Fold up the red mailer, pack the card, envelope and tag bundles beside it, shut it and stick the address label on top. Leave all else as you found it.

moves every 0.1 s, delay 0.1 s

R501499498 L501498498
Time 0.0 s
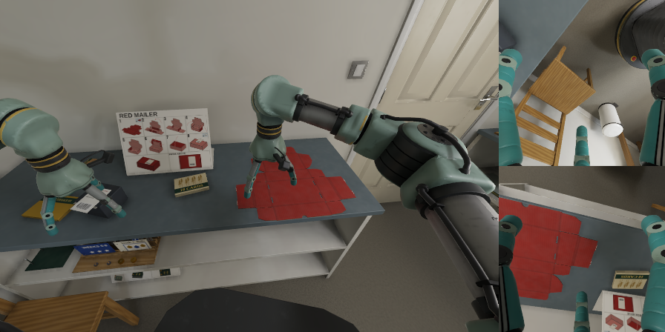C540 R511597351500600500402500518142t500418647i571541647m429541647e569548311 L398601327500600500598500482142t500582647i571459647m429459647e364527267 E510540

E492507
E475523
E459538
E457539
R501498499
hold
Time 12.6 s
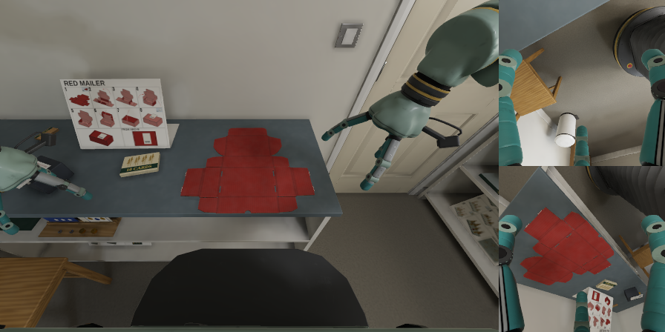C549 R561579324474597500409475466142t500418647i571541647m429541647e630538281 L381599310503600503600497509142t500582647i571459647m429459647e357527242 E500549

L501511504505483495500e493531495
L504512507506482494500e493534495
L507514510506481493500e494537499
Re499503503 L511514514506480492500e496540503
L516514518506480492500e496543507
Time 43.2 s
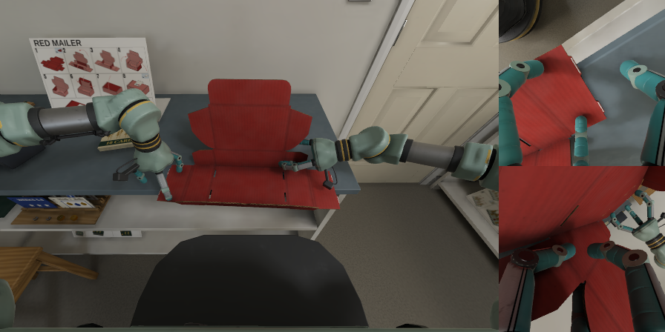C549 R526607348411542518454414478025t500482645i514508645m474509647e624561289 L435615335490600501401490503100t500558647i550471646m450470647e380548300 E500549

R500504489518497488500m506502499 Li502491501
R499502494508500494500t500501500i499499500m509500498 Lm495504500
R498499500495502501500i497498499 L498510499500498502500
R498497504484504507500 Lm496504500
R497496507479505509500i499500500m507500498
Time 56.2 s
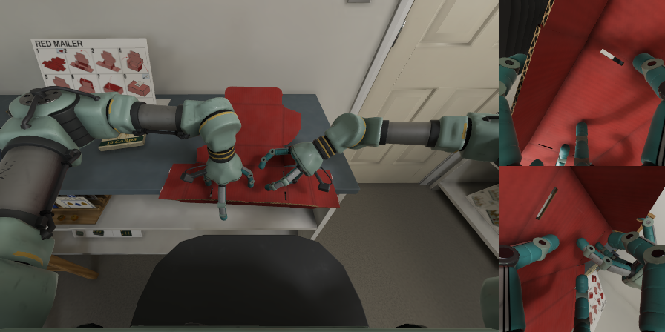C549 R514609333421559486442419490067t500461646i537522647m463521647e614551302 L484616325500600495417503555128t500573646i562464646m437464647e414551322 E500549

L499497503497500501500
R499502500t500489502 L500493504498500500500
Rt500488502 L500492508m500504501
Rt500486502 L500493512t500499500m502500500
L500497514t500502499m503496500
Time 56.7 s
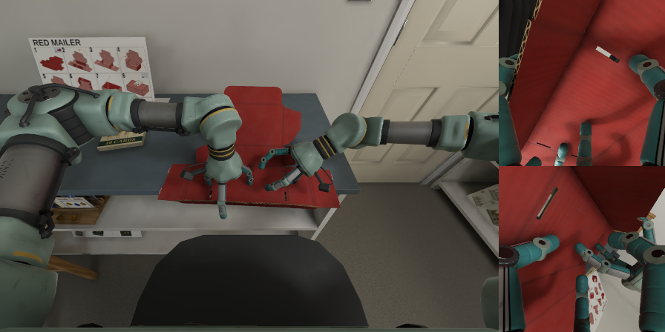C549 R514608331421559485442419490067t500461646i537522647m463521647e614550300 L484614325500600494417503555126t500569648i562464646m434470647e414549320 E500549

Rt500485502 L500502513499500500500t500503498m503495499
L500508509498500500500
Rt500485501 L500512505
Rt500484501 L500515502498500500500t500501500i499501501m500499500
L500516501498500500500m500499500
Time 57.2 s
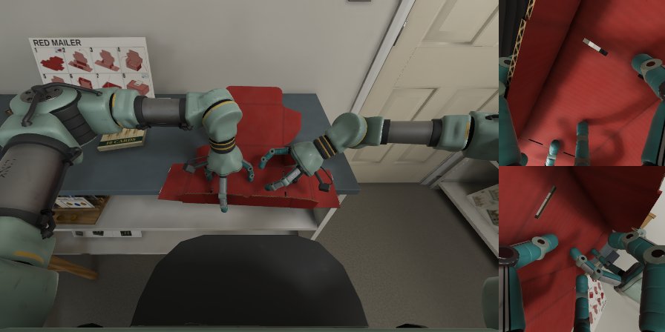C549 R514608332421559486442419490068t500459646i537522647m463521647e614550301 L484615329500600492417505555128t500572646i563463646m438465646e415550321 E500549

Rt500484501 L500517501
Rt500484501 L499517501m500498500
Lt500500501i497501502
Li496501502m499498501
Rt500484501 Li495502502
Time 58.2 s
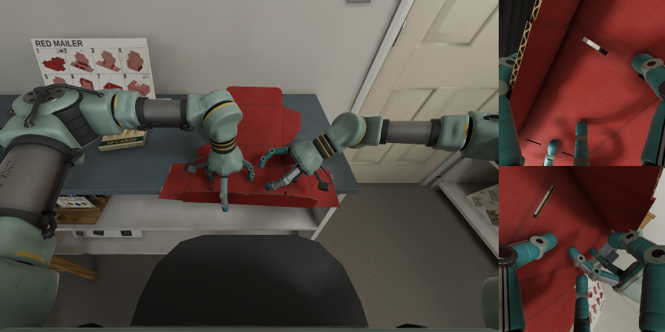C549 R514608333421559486442419489072t500457646i538522647m462522647e614550302 L484615331500600494416503554127t500572646i563464647m439464647e415551322 E500549

R534479493500505506500t500465495 Lm497499500
R550482491501508511500
R563486490503511516500 Lm496499500
R568490486503512518500t500491498 Lt500501501
R566493480502512518500t500499500 Li499500501
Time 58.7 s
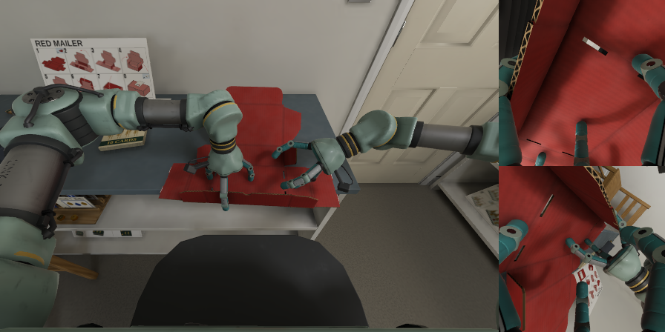C549 R529600330413550494451413492113t500423643i550529647m450529647e630553283 L484615331500600494416504554125t500572647i560465647m439464647e415551322 E500549

R554494469500510515500t500505502 Li499500500
R537496457497506510500t500511503 Li499500500m495498499
R516498450495503506500t500516503 Lt500501500i499500500
R498500452494500503500t500514502 Li500499500
R483501463t500510501 Lm494497499
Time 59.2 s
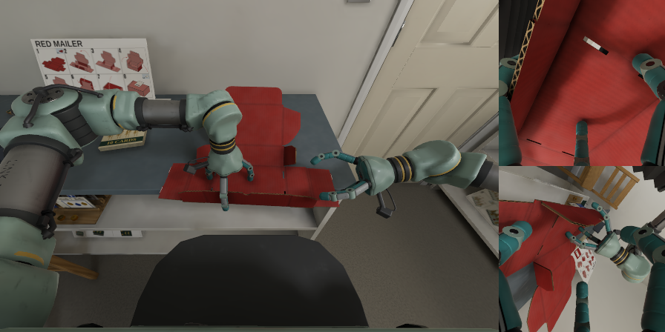C549 R545598318407535503464407497106t500432646i550529647m450529647e639557262 L484615331500600495416503554126t500572647i561465647m439465647e415551323 E500549

R472501476
R469501490 Li500500501
R474501502 Li500500501m494497499
R484501515 Li500501500
R493500526e492499524 Lm493497499
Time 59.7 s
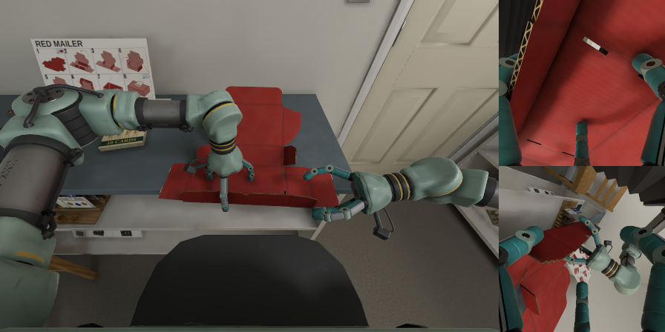C549 R537598308406534501466406500100t500442647i550529647m450529647e640558261 L484616331500600495416503555128t500572647i563463647m439465647e415551323 E500549

R496499535e490496528 Li498501500
R493499538e488497531
R487499538e486499533 Lm493496499
R480499535 Lm492496499
R473499530
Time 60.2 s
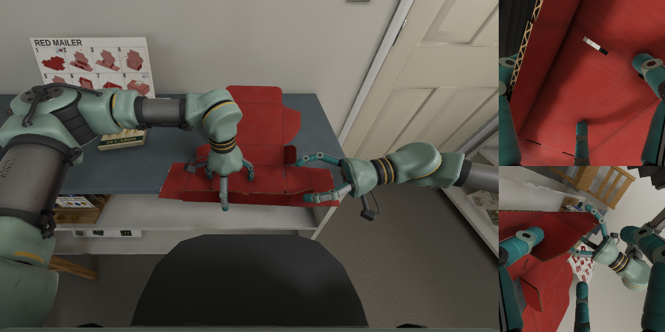C549 R534597321406534501466406501099t500443647i550529647m450529647e635557274 L484615331500600495416503554127t500572647i562464646m439465647e415550322 E500549

R468500523t500499500
R463500515
R461500507 Lm491496498
R461500498500500500500 Li499501501
R464499489
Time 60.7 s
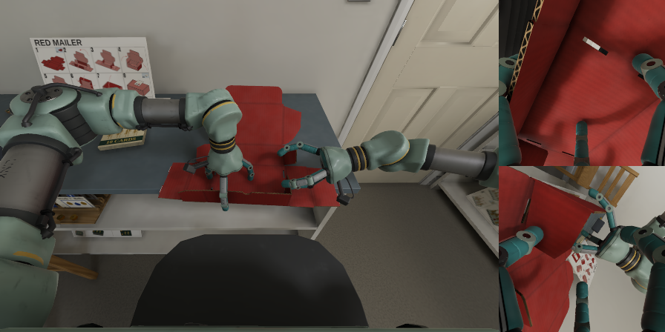C549 R523597328406534501466406501100t500442647i550529647m450529647e629557284 L484615331500600495416503554127t500572647i562464646m439464647e415550322 E500549

R468500483500499500500
R474500479500497500500
R487500487 Lm496498499
R505500502499499500500t500501500
R523499516499502500500 Li497501501m497499500
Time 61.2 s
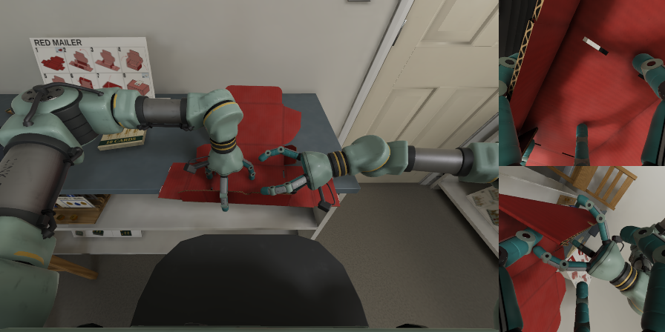C549 R511598322406535499465406500101t500441647i550529647m450529647e625557291 L484615331499600495416502554131t500572647i563464647m434462646e416550322 E500549

R534499520 Lm498499500
R542498516500503500500t500501500 Lm499500500
R547497508502503501500 Lt500500501m501501501
R553496501503505503500 Lt500496501i494504501m508504502
R558494495505507505500 Lt500494502i492505502m510506503
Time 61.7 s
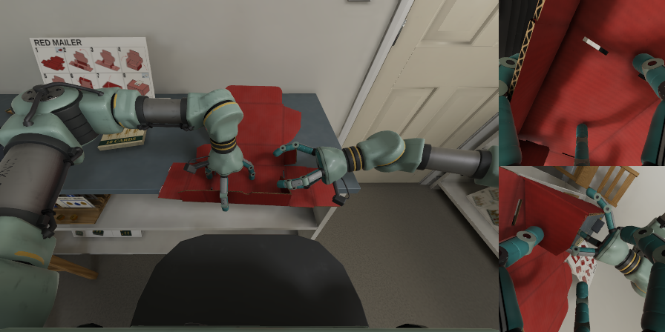C549 R525597327406534502466406501100t500442647i550529647m450529647e632557280 L484615330499600495416502554130t500572647i562464647m435462646e415550322 E500549

R559494487506509507500 Li492504502m511506503
R555497477505509508500 Lt500495501i496502501m509506503
R547501465503508509500 Lt500496501i499500500m507505502
R538506453500507509500 Lt500497501i501499500m505504502
R532509445497506510500 Lt500498501i502498500
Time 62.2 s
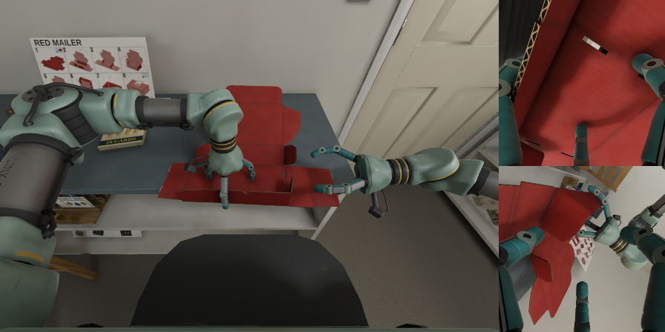C549 R547596320404524515475403498100t500442647i550529647m450529647e641559254 L484615331500600494416503554126t500572646i558467648m436462646e415550322 E500549

R528511440496505510500 Lt500499501i502498500m504503502
R522509449496504508500 Lm503503502
R513505467 Li501499500
Lm503502502
R501500496499500501500 Lt500499501
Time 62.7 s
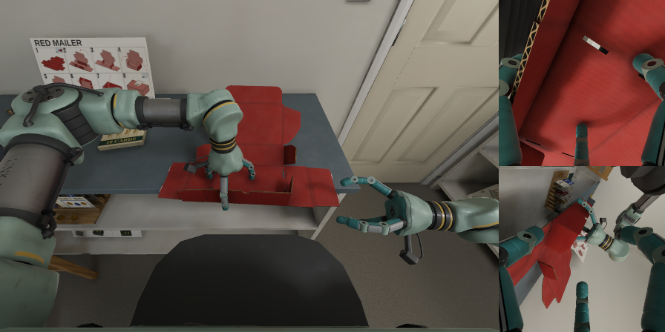C549 R556599301403515520485401503100t500442647i550529647m450529647e644556237 L484615331500600495416503554129t500573646i562465647m435463646e415550323 E500549

hold
Lt500498501i499500500
R499500501 Li497501500m505503502
R505511502 Lt500497501
R515530505500501502500
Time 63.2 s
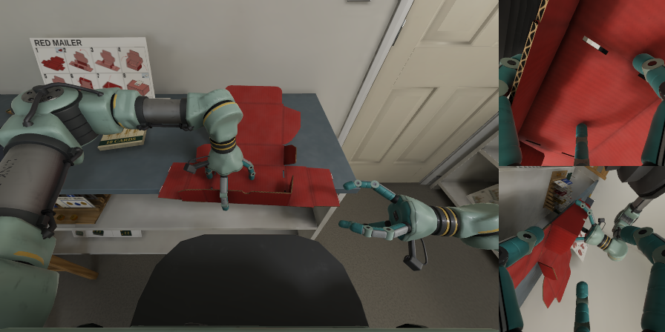C549 R556599300403514520486401503100t500442647i550529647m450529647e644556236 L484615331500600495416503554129t500572646i561465647m435462646e415550323 E500549

R526549507501502503500t500499500 Lt500498501
R533561509501503504500 Li500500501m504503502
R531562510501503503500 Lt500499501i501500500m503502501
R524559511501502503500
R510548510e492524533
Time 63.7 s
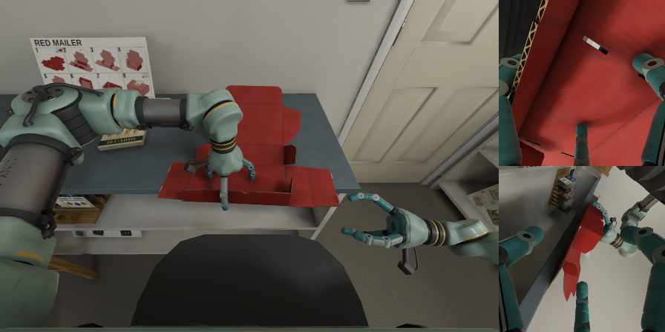C549 R567620303403510523491400502100t500442647i550529647m450529647e642563246 L484615331500600495416502554129t500572646i561465647m435462645e415550322 E500549

R494536510 Li500499500
R479522508
R469511506
R469497504
R478482502499501499500
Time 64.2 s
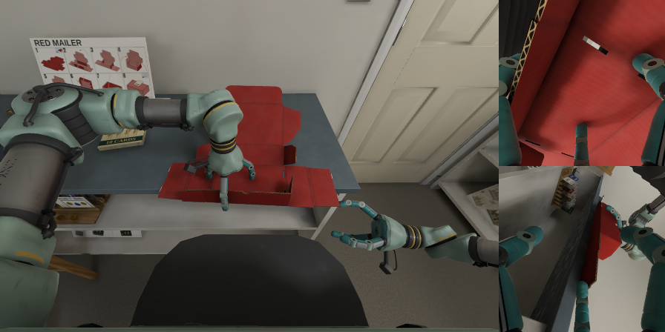C549 R563630306403508523492400502100t500442647i550529647m450529647e640569254 L484615331499600495416502554130t500572646i562464647m435462645e415550322 E500549

R488470502
R495462501500501498500 Lm502502501
R495460501500499497500
R491460502499497495500
R487462504499495494500 Lt500500501m502502502
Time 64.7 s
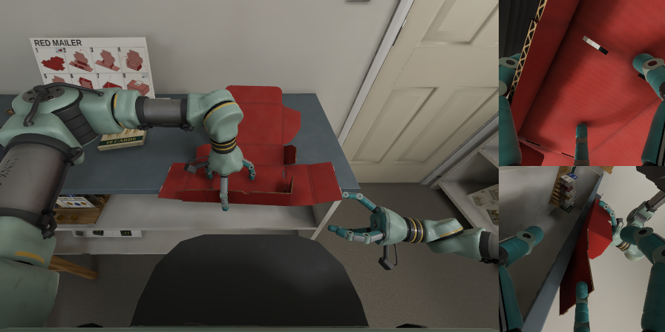C549 R558617307403511523489401503100t500442647i550529647m450528647e642563249 L484615331499600495416502554130t500572646i562464647m435462645e415550323 E500549

R483463505499493493500
R479465507499491493500
R475467509499489492500m499501500
R473472511500487491500m499502499 Lt500499501m503502502
R474477513502486490500 Lt500498501i498501501m504502502
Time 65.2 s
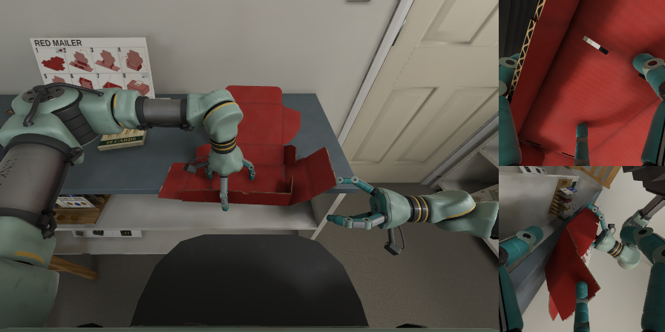C549 R550604309403521511479402502100t500442647i550529647m450528647e642560251 L484615331499600495416502555130t500573646i562464647m435463646e415550323 E500549

R480484515506485491500
R487491517512485493500m498502500 Lt500497501i497501501m505502502
R493497518516485496500 Li497502501m505503502
R496500518519484497500e490498531 Li497502501
R498502518520484498500
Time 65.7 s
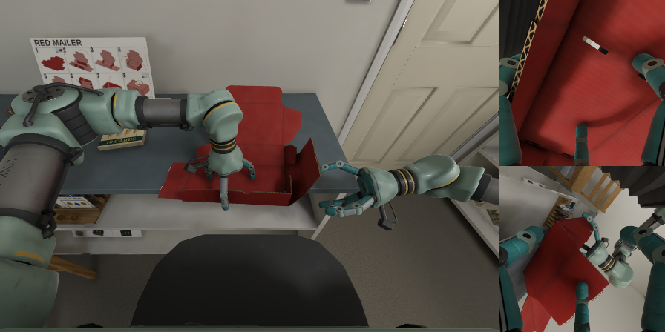C549 R545600313404529497472405486100t500442647i550529647m450529646e640559261 L484615331500600495416502554129t500572646i561465647m435462646e415550322 E500549

R498502518520484497500 Li498501500
R498502518520484497500 Lt500498501i499500500m504503502
R498502518520484497500
R497502519520484497500 Lt500499501i500499500m503502502
R497502519520485498500m498500501
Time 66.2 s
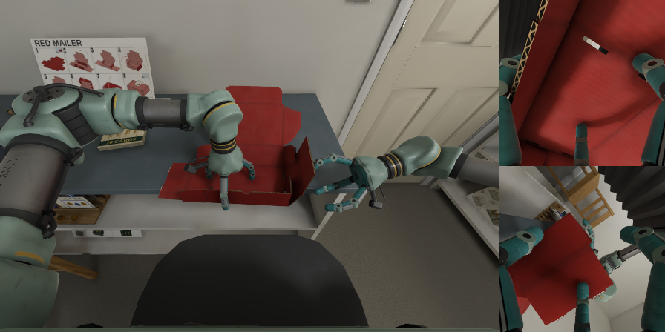C549 R545602320408536484476416452100t500442647i550529647m450530646e635559274 L484615331500600495416502554128t500572646i561465647m435462646e415550322 E500549

R497501519520485498500 Li501499500m503502501
R498502518520485498500m498500501
R498502518520484497500 Lm502502501
R498502518520484497500m498499500
R498502518520484497500
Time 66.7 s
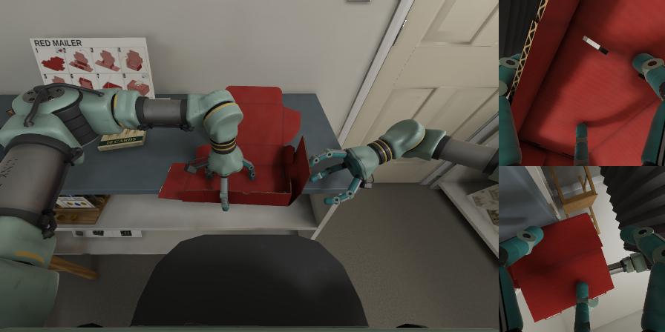C549 R545603326413543477485431429101t500442647i550529647m449530647e631559281 L484615331499600495416502554130t500572646i562464647m435462645e415550322 E500549

R497502518520485497500
R496502520518485498500
R495503524515487498500m499499499
R493504530510489499500
R491505536505491500500
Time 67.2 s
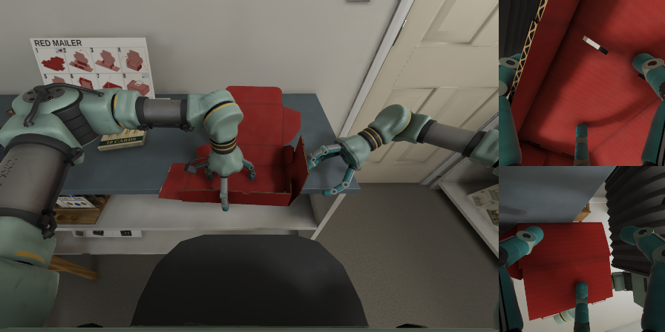C549 R544604335420552471500452412100t500442647i550529647m450529647e623558292 L484615331499600495416502554130t500572646i562464647m435462645e415550322 E500549

R489505540502492501500
R489506542500492502500
R486505539500493501500
R482504531
R478502522500497501500
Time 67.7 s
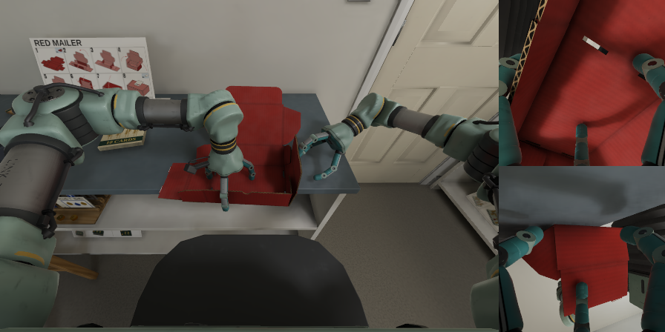C549 R541606348422551464510453412100t500442647i550529647m450529646e611560304 L484615330499600495416502554130t500572646i562464647m435462645e415550322 E500549

R476502513501498502500e477502516
R477501506503496505500
R479501501506494508500
R483500496510493508500m495497501
R487499491516495505500
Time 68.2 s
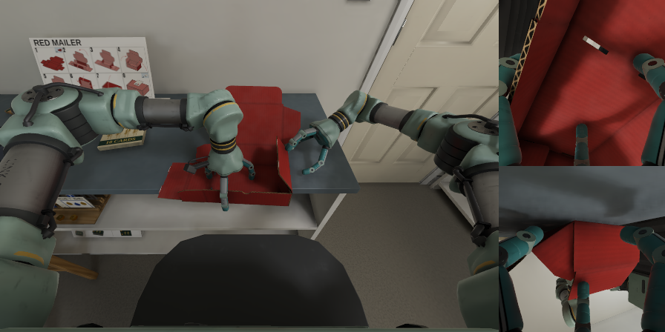C549 R533606353421547461518458411099t500442647i550529647m452530646e602561311 L484615330499600495416502554130t500573646i562464647m435462645e415550322 E500549

R491497486521498501500m495498501
R493495481524500499500t500501500
R493494476522501497500t500502500m501499501
R494496470519501495500t500503500i499499500m502501500
R494497470514501495500t500506500i494497500m508499500
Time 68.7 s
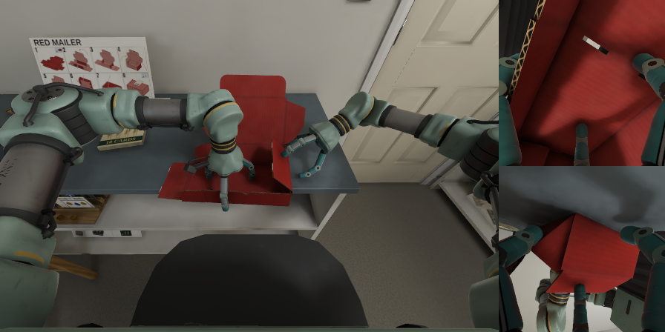C549 R531605347421555473521483404104t500441646i550529647m445528647e610560305 L484615330499600495416502554130t500573646i563464646m435462645e415550322 E500549

R495498478508500496500t500510500i490494499m513496500
Rt500512500i488493499m515494500
R497501494t500509500i495497500m509497501
Rt500505500i502501501m504501501
Rt500502500i506503501m501502501
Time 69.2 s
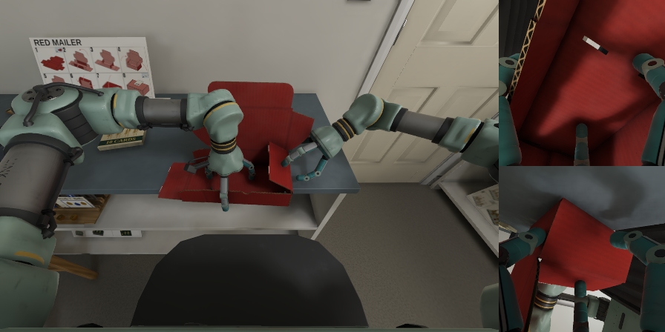C549 R530604341423560479519491402088t500445646i540523647m452525647e617557299 L484615330499600495416502554130t500572646i563464646m435462645e415550322 E500549

Rt500501500i506503500m500503500
R498501498t500507500i496498499m507498500
R498501500501499501500t500517499i483490497m520491498
R498501501502499502500t500527496i471484493m532484494
R498501502502499502500t500526496m530484494
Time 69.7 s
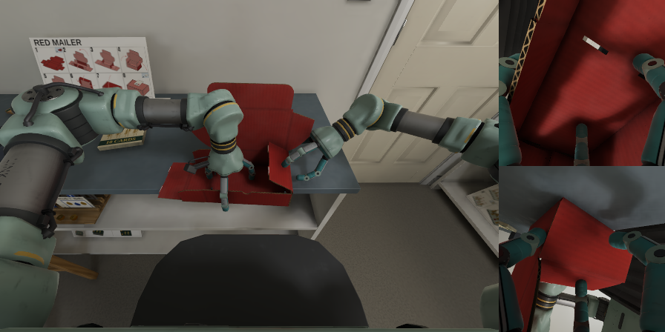C549 R530604342422560479520492402071t500449647i529517644m461523646e617558299 L484615330499600495416502554130t500572646i563464646m435462645e415550322 E500549

R498501501502500503500t500533492i479488491m530483489
R498501501500501503500t500529494i491494497m522487493
R498501501499502504500t500522496i501500502m515491496
R497502501499502505500t500512498i510506506m507494499
R497502501498503505500t500505499i515509506m500497501 L498516499494500500500
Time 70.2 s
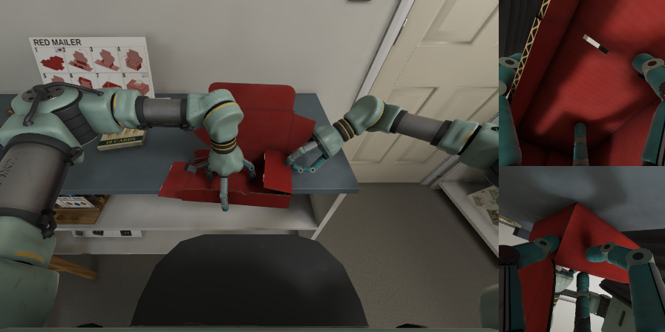C549 R530604343419555480519493402045t500462646i516509641m470519645e617560298 L484615330500600495417502555130t500572646i563464646m437461646e415550322 E500549

R496502501498504505500t500503499i513508504m498497501
R496501502497506504500m500498500
R495501502496507504500i503502501
R496500502496507502500t500503500 L497515499
R495499503497508499500m502498500 L497513499
